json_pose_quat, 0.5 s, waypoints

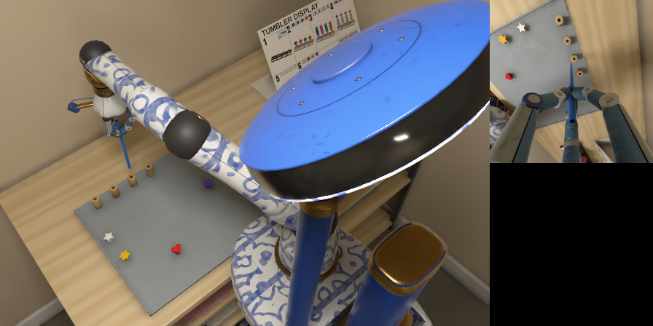R 604 182 1116, 1 1 -100, 61 -79 0, 1, tips 0 -8 146, 8 5 145, -7 4 146. Base. Camera -294 468 2084, 48 -38 -79, -64 -77 -2
{"arm": {"position": [0.604, 0.182, 1.116], "rotation": [0.004, -0.946, -0.323, -0.004], "gripper": 0.001, "thumb": [0.000, -0.008, 0.146], "index": [0.008, 0.005, 0.145], "middle": [-0.007, 0.004, 0.146]}, "base": [0.000, 0.000, 0.000]}

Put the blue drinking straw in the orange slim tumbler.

{"arm": {"position": [0.554, -0.001, 1.155], "rotation": [-0.002, -0.946, -0.323, -0.003], "gripper": 0.022, "thumb": [0.000, 0.013, 0.132], "index": [-0.018, -0.010, 0.124], "middle": [0.020, -0.012, 0.124]}}
